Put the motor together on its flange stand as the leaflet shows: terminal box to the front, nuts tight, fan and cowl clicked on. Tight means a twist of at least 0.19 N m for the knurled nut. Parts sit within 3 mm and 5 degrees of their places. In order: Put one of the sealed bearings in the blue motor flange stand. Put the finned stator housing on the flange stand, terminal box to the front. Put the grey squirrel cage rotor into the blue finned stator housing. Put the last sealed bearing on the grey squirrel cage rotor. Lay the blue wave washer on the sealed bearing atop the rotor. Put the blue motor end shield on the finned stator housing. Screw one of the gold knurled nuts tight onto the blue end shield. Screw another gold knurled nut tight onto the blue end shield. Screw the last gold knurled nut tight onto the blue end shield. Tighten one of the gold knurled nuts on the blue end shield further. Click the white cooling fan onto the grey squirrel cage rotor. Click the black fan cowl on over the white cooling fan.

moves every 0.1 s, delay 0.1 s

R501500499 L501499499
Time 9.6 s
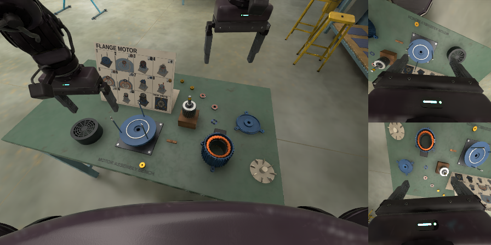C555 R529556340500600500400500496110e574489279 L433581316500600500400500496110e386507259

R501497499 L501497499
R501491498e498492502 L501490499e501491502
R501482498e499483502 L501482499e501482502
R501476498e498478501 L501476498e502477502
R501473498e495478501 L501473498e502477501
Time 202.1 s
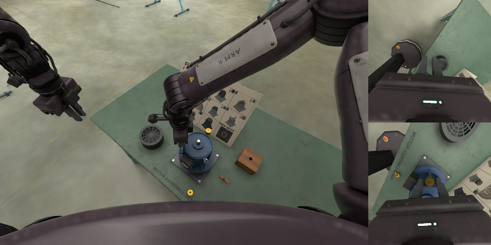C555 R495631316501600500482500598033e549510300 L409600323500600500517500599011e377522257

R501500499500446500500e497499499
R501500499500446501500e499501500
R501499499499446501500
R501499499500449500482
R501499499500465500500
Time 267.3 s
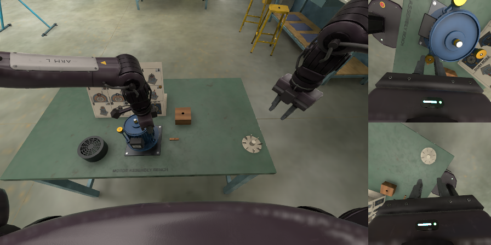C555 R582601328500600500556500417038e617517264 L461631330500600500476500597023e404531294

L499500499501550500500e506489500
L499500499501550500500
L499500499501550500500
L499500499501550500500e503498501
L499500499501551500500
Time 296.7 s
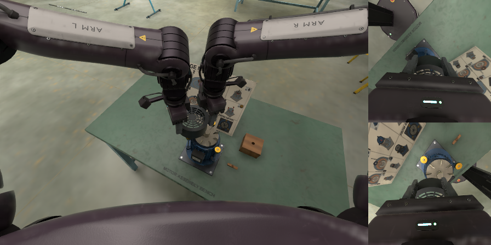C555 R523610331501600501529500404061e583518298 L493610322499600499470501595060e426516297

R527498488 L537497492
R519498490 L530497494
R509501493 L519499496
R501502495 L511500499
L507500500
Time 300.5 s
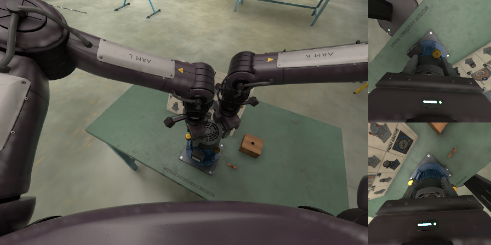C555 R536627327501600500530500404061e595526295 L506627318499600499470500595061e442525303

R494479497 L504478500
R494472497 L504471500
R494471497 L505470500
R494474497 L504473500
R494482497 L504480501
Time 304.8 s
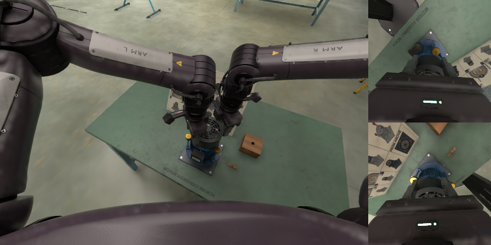C555 R536619327501600500530500404061e596523293 L506619318499600499470500595061e440520301

R494474497 L505473500
R494482497 L504480501
R494489497e497493499 L504488501
L504493501
hold
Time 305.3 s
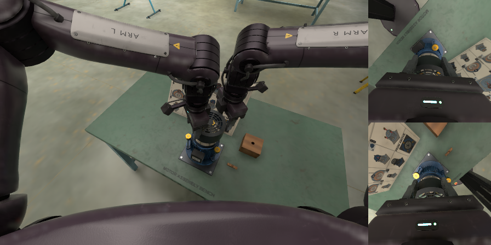C555 R536611327501600500529500404061e596520291 L506611318499600499470500595061e439517299

hold
R494498497
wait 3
R494503497 L504501500
R494507497 L505506500
R495513497 L505512500
R494516497 L505515500
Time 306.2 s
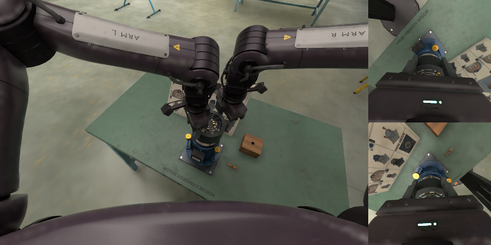C555 R536613327501600500529500404061e596520291 L506613318499600499470500595061e440517300

R494515497 L504513500
R494511497 L504510500
R494509497 L505508500
R494509497 L504508500
R494509497 L504508500
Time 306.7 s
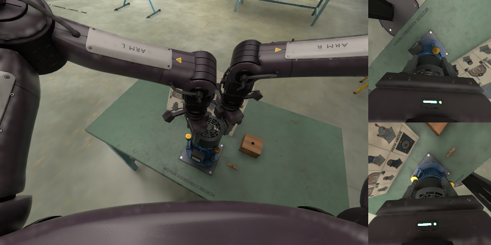C555 R536621327501600500529500404061e595524293 L506620318499600499470500595061e440522301

R494509497 L505508501
R494509497 L505508501
R494508497 L505507500
R494507497 L504505500e503503501
R494505497 L504504500e504501500
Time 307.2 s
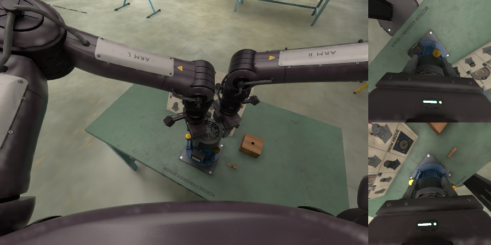C555 R536626327501600500529500404061e595526295 L507626318499600499470500595061e441525302

R494503497
hold
hold
R494499497 L505497500
R494497497 L504496500
L505495500
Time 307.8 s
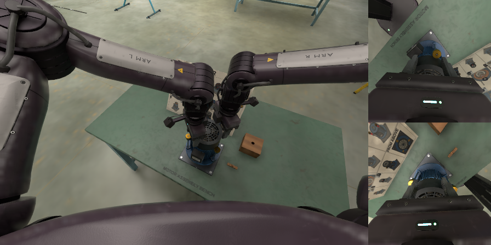C555 R536627327501600500529500404061e595527295 L506627318499600499470500595061e442525303

hold
hold
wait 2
R494499497e496497502 L505497500
R494500497 L504499500
R496501497 L502499499
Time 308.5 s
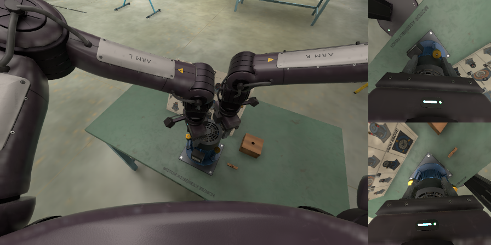C555 R536627327501600500529500404061e595526295 L506627318499600499470500595061e442525302

R499501498 L499499498
R503501500 L495499497
R507500501 L491499496
R508496501 L491496497
R507492501 L492493497
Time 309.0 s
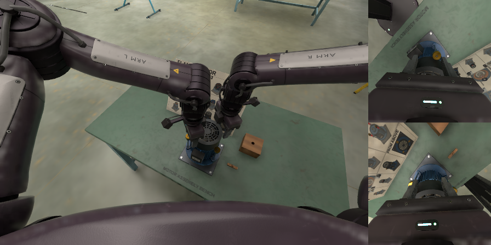C555 R538628328500600500530500405060e596527294 L505627317500600500470500596060e439525302

R509486501 L489487495
R513480503 L484481494
R519476505 L478476493
R523474506 L474474491
R525474507 L473474490e473484487
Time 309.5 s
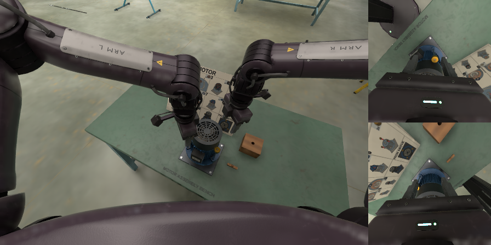C555 R545620330500600500530500405060e601524289 L497619315501600500470500595060e430520300

R525475507 L473476491e475485486
R522479506 L477479492
R517483504 L482484494
R511488503 L487489496
R507493502 L491493497
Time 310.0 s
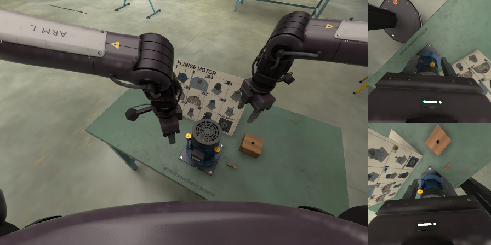C555 R558608334500600500530500405060e607521282 L485607311501600500470500595060e417513293

hold
R500498499
hold
hold
hold
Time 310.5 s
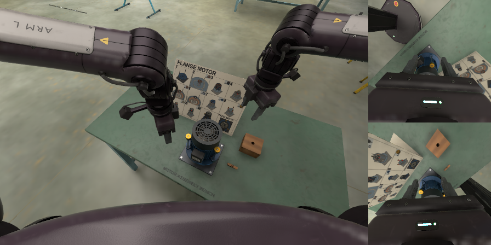C555 R560606334500600500530500405060e608520281 L483606311500600500470500595060e415512291

hold
R498499499 L498499499
R497499499e495496503
L498500498
R498499498
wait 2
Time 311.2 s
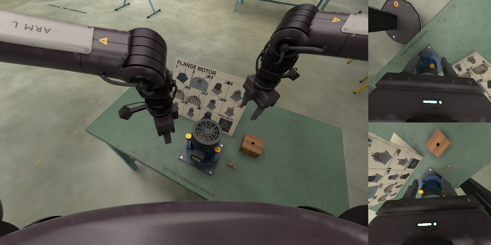C555 R559606334500600500530500405060e607519281 L483606310500600500470500595060e414512291

L499499499
hold
hold
R499499499
hold
